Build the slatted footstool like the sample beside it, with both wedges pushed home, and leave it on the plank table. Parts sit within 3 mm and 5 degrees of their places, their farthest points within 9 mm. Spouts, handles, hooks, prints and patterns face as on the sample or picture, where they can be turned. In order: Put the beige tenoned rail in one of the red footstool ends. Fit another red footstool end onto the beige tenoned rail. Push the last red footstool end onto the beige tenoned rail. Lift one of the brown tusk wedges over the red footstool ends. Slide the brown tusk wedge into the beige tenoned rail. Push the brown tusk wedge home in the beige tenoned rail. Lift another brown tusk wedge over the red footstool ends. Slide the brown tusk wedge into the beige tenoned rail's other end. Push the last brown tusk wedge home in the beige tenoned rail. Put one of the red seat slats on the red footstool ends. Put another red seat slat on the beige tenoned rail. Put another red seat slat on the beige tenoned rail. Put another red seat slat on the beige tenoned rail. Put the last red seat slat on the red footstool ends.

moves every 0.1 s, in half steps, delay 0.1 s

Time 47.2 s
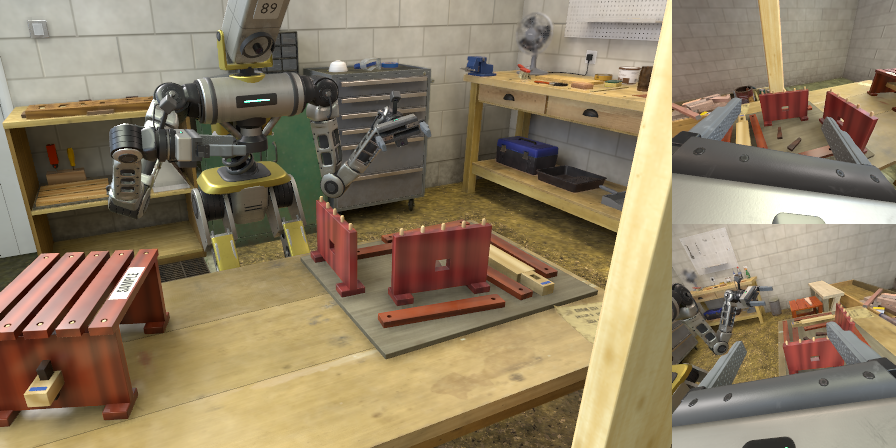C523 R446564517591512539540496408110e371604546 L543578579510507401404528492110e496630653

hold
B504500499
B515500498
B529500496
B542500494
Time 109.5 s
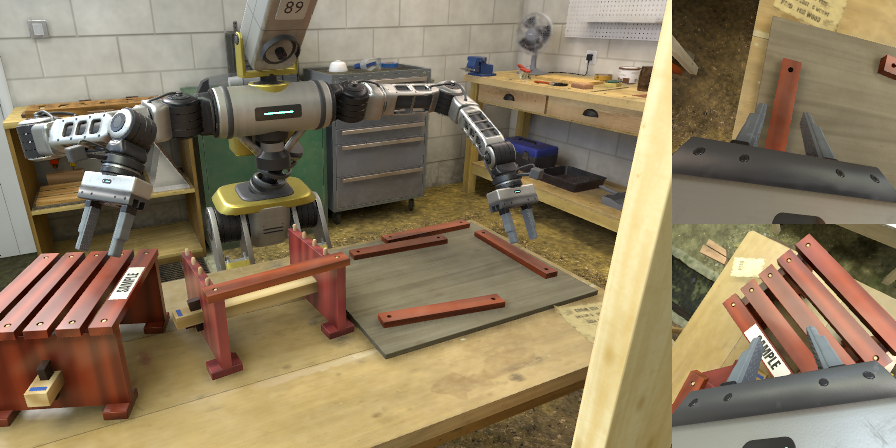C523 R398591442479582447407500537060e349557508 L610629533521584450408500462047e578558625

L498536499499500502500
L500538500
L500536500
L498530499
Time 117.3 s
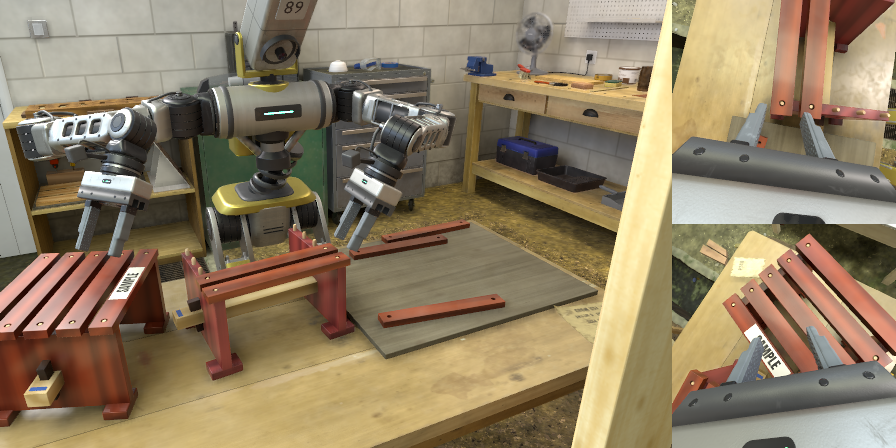C523 R398591442479582447407500537060e349557508 L504600466453586480460500592047e554562543

L597550515502510494500
L593558514503510495500
L588564514502510497500
L587568513500508496500
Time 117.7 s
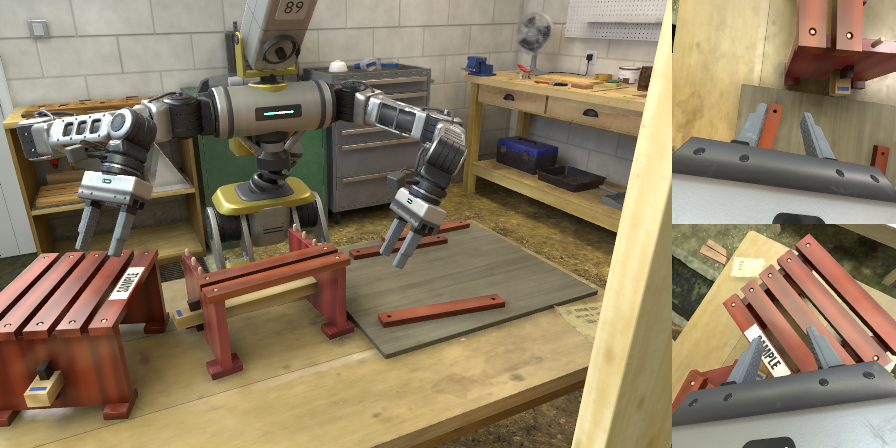C523 R398591442479582447407500537060e349557508 L525611469455588485467500595047e559566549

L578568512500508496500
L567564510500508496500
L543554506
L519538503501502498500
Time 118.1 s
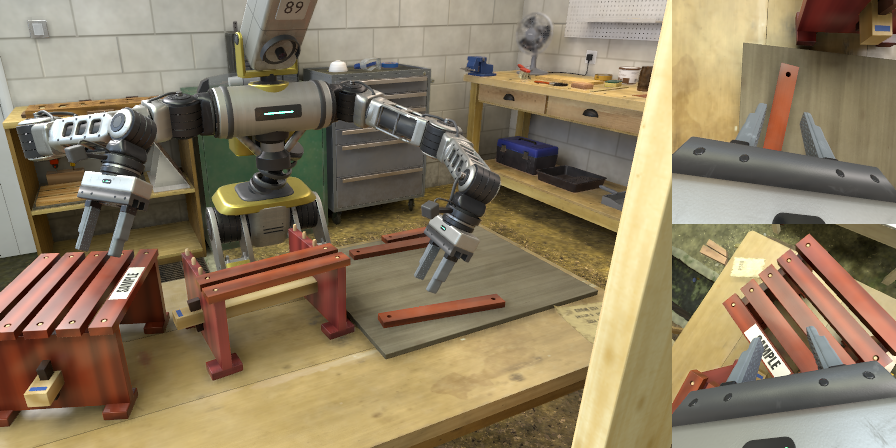C523 R398591442479582447407500537060e349557508 L541626472456589487473500596047e560571551

L504520500
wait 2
L500500500
L500502500
L500514500
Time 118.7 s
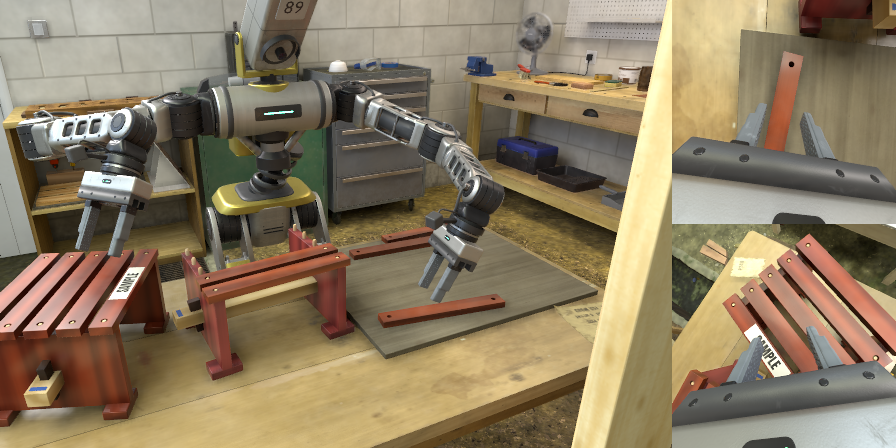C523 R398591442479582447407500537060e349557508 L543629472457589488474500596047e559573550

L500526500
L498536499501500498500
L498540499
L498536499
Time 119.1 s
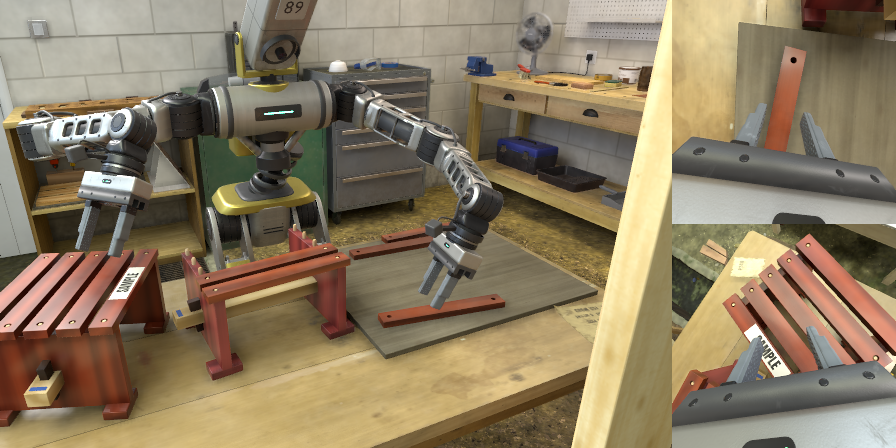C523 R399591442479582447407500537060e349557508 L543634472457590488473500596047e557575549

L500530500
L500518500
hold
hold
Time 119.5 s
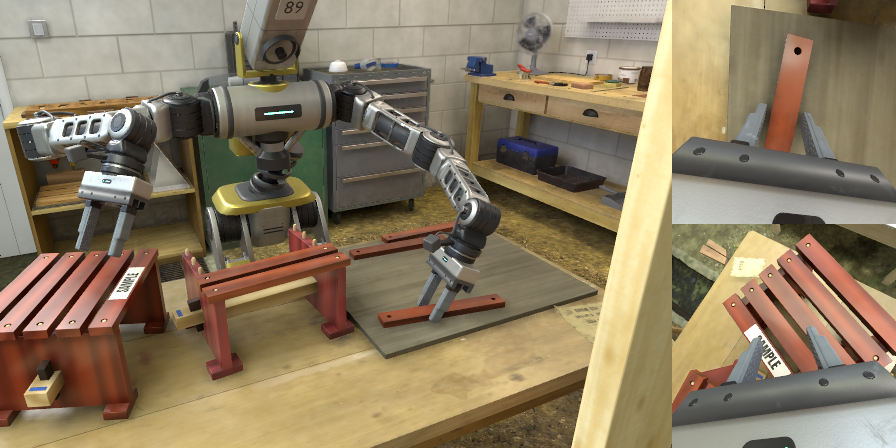C523 R399591442479582447407500537060e349557508 L542641472457590489474500596047e555578548

L500498500500498500460
L500500500500498500460
L500500500500500500467
hold
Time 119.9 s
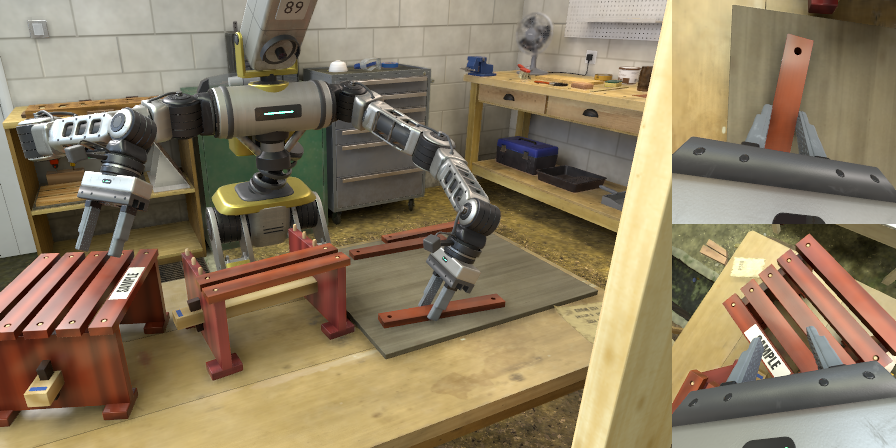C523 R398591442479582447407500537060e349557508 L542641472457590488473500596033e555578548

L500498500
L500486500
L500468500
L500442500498498499500
L500420500
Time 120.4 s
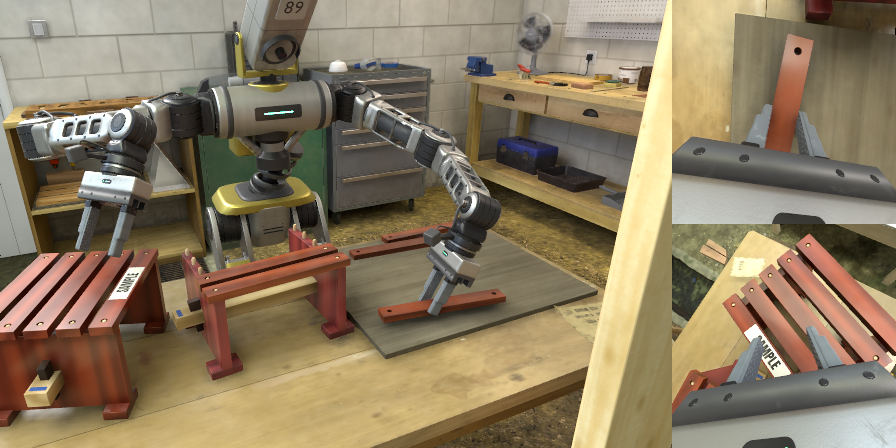C523 R399591442479582447407500537060e349557508 L542636472458590488473500596033e556576549

L500406500500496500500
L500400500502496501500
L493398500502494501500
L482402498500494500500
